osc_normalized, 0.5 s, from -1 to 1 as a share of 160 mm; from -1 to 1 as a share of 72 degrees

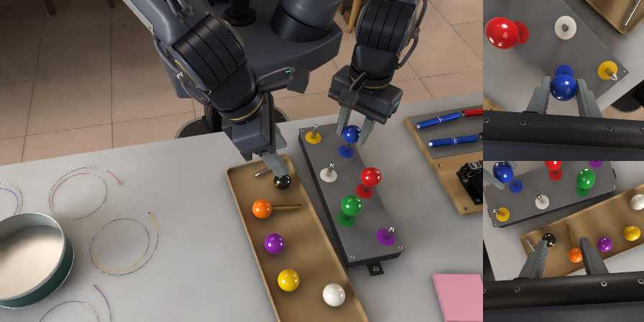R 524 -148 152, 18 41 -89, 92 -38 1, 45. L 485 27 90, 6 -3 -100, -89 -46 -4, 33. Camera 870 -350 664, -56 22 -80, 37 93 0

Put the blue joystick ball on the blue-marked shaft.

[0.000, 0.000, 0.000, 0.000, 0.000, 0.000, 0.19, 0.001, 0.006, -0.024, 0.017, -0.013, -0.312, 1.00]
